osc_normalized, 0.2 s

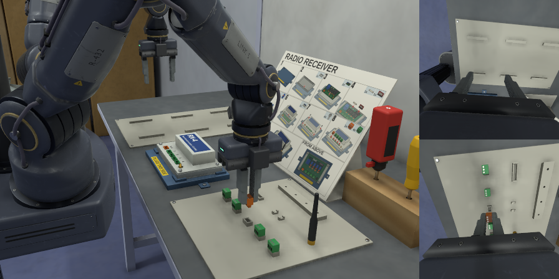R 400 -282 63, 0 0 -100, 100 0 0, 13. L 393 326 166, 0 0 -100, 100 -1 0, 72. Base. Camera 82 -869 443, 35 86 -37, 93 -37 0

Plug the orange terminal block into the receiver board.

[-0.017, 0.088, 0.108, 0.000, 0.000, 0.000, 1.00, 0.001, -0.003, 0.000, 0.000, 0.000, 0.000, -0.31, 0.000, 0.000, 0.000]
